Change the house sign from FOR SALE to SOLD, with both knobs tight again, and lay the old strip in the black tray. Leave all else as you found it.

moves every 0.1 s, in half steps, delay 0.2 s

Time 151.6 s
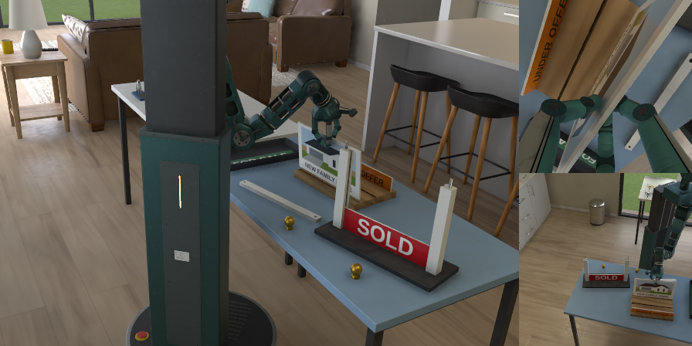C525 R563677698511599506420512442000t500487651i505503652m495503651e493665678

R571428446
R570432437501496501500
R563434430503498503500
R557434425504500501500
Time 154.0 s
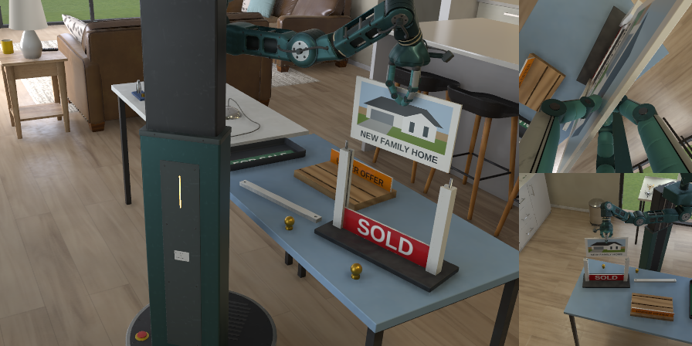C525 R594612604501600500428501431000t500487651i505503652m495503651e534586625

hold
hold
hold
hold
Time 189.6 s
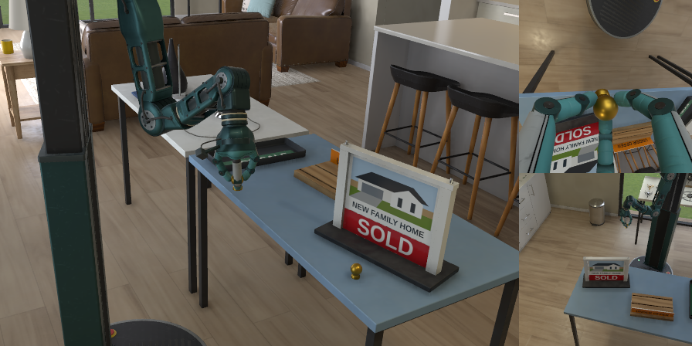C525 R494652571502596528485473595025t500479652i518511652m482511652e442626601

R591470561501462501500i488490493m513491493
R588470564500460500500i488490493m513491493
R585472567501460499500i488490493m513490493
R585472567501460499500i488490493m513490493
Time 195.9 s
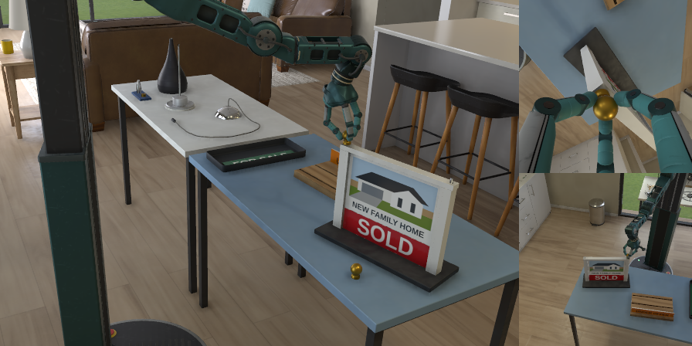C525 R567648635522596483577472443025t500479652i518510652m482510652e503578623

R506500500501616499500t500512495i488488493m513489493
R506500500501616499500i488488493m513489493
R504500498501616499500i488488493m513489493
R504500498500616500500i488488493m513489493
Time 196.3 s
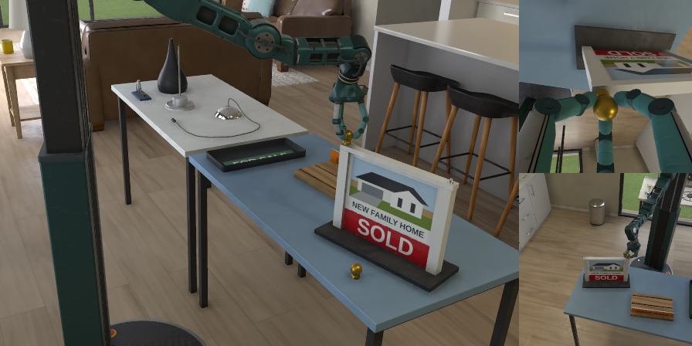C525 R567648635502596472508472404025t500479652i518510652m482510652e502580623

R504500498500606500500i488488493m513489493
R504500498500566497500i488488493m513489493
R501500499500524497500i489489493m513489493
Rt500511495i489489494m512489493
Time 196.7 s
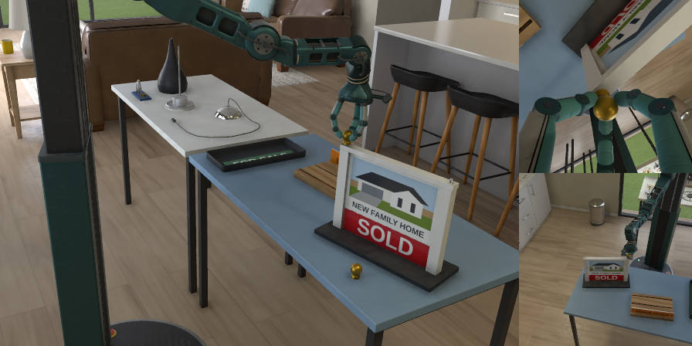C525 R567648635484596478444472422025t500480652i518510652m482511652e502582623

Ri489489494m512490493
Rt500508497i492492496m509493496
R500496500500498500500t500502499i498498499m503498499
R500494500t500499500i501500500m499500500
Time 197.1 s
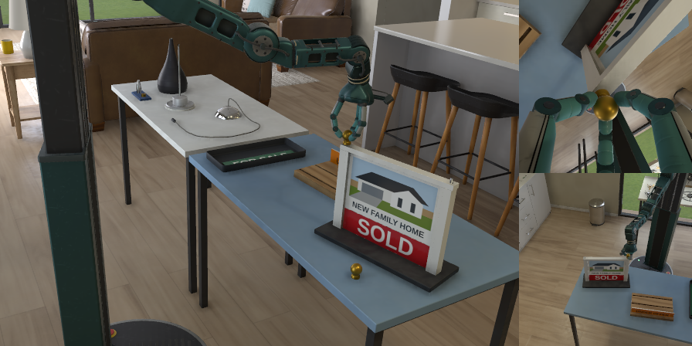C525 R567648635484596478443472422025t500479652i518511652m482511652e501582623

R500496500500492500500t500499500i501501500
R500496500500478500500t500499500i501501500m499501500
R497496500500442500500t500498499i502501499m499501499
R496498502500406500500t500495500i504502500m496502500
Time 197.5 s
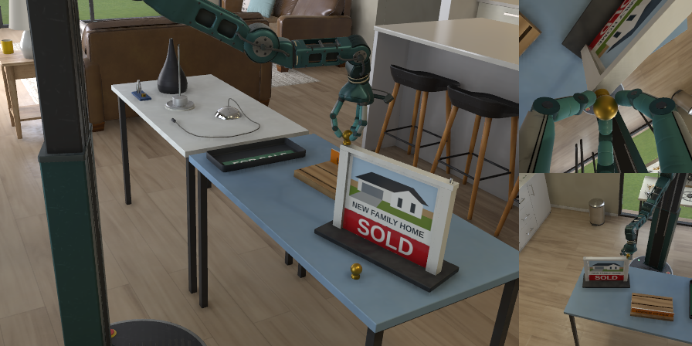C525 R567648635486596476449472418030t500477653i520511652m479512652e501582623

R496500502500390500500t500494500i504502500m495503500
R496500502500386500500m496502500
R496500499499386501500t500498500i502501500m498501500
R496500499499386501500
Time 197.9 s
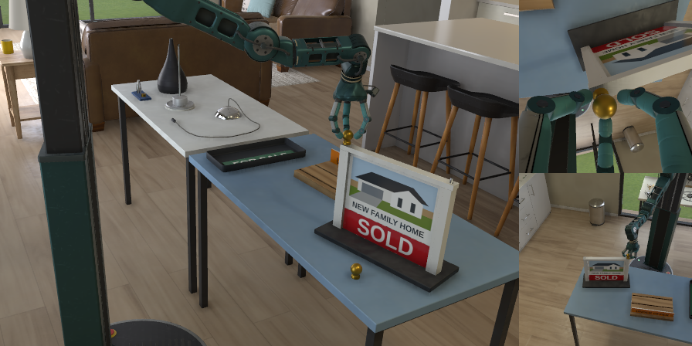C525 R567648635506596473518472406040t500471653i523514652m475514652e502582623

R497500497501386501500t500501500
R497500497501388501500
R498500496499388501500
R499500499499386501500
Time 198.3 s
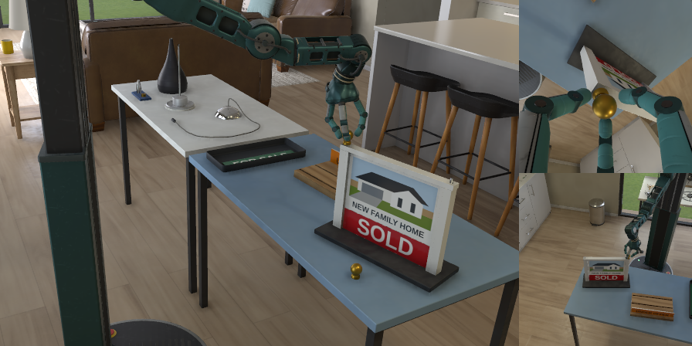C525 R567648635524596486582472450041t500471652i524514652m475514652e503580623

R499498499500386500500
R500498497500386500500
R500500497500386500500
R501500499500386500500
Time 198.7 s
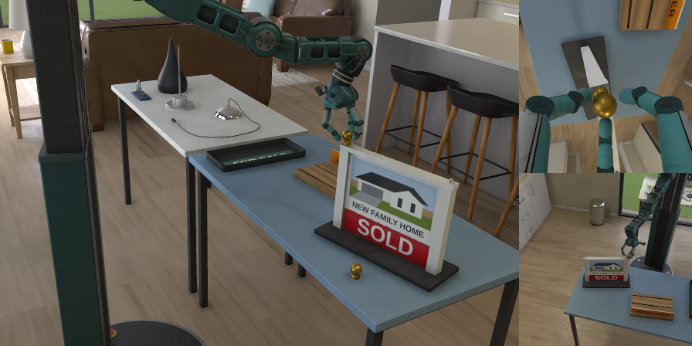C525 R567648635527596508592472527041t500471652i524514652m475514652e503579624

R501502499500386500500
R504500498499386501500
R503498500497386500500
R504498501499386499500
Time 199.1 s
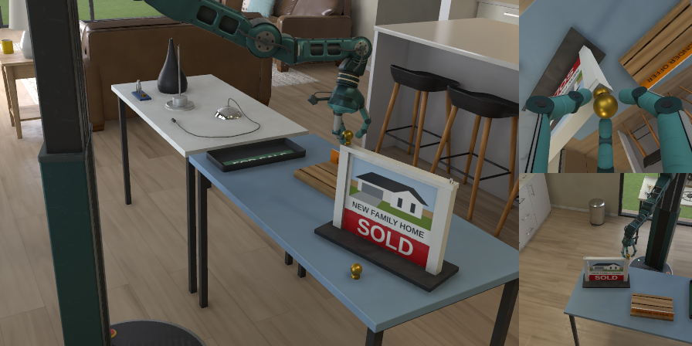C525 R567648635512596525542472586041t500471652i524514652m475514652e503579624

R501502501500386500500
R504500501500386500500
R503500500500386500500
R503500503500388500500
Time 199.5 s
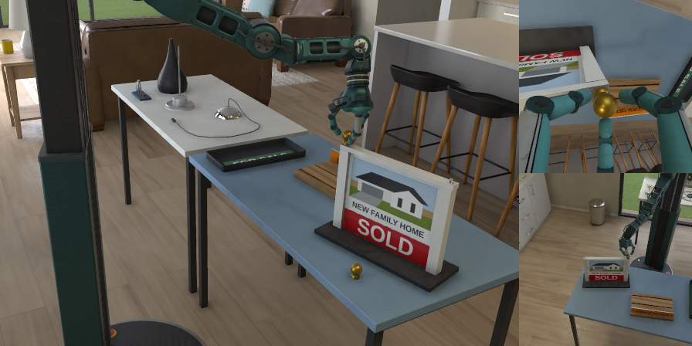C525 R567648635490596526464472589041t500471652i524514652m475514652e502580624

R503502503500388500500
R502500504501396499500
R501500501500436497500
hold
